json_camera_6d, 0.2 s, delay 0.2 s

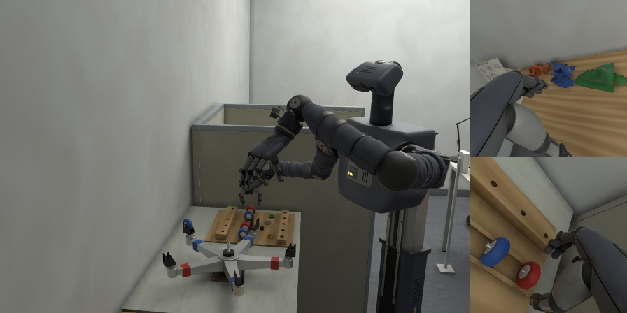R 82 231 2377, 3 89 46, -99 -4 15, 63, tips 15 8 124, 24 86 125, 7 86 125, -10 40 66, -21 39 60. L 73 67 1265, 0 97 26, 90 -11 42, 96, tips 15 12 123, 21 -106 124, 4 -106 125, -13 -107 122, -28 -104 102. Base. Camera 1672, 0 -97 -26
{"right": {"position": [0.082, 0.231, 2.377], "rotation": [-0.151, 0.463, -0.874, -0.988, -0.040, 0.150], "gripper": 0.063, "thumb": [0.015, 0.008, 0.124], "index": [0.024, 0.086, 0.125], "middle": [0.007, 0.086, 0.125], "ring": [-0.010, 0.040, 0.066], "little": [-0.021, 0.039, 0.060]}, "left": {"position": [0.073, 0.067, 1.265], "rotation": [-0.433, -0.234, 0.870, 0.901, -0.112, 0.418], "gripper": 0.096, "thumb": [0.015, 0.012, 0.123], "index": [0.021, -0.106, 0.124], "middle": [0.004, -0.106, 0.125], "ring": [-0.013, -0.107, 0.122], "little": [-0.028, -0.104, 0.102]}, "base": [0.000, 0.000, 0.000]}

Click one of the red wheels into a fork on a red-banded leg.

{"right": {"position": [0.081, 0.259, 2.386], "rotation": [-0.143, 0.463, -0.875, -0.989, -0.038, 0.142], "gripper": 0.063, "thumb": [0.015, 0.008, 0.124], "index": [0.023, 0.086, 0.125], "middle": [0.007, 0.086, 0.125], "ring": [-0.010, 0.040, 0.066], "little": [-0.021, 0.039, 0.060]}, "left": {"position": [0.073, 0.067, 1.265], "rotation": [-0.433, -0.234, 0.870, 0.901, -0.112, 0.418], "gripper": 0.096, "thumb": [0.015, 0.012, 0.123], "index": [0.021, -0.106, 0.124], "middle": [0.004, -0.106, 0.125], "ring": [-0.013, -0.107, 0.122], "little": [-0.028, -0.104, 0.102]}, "base": [0.000, 0.000, 0.000]}
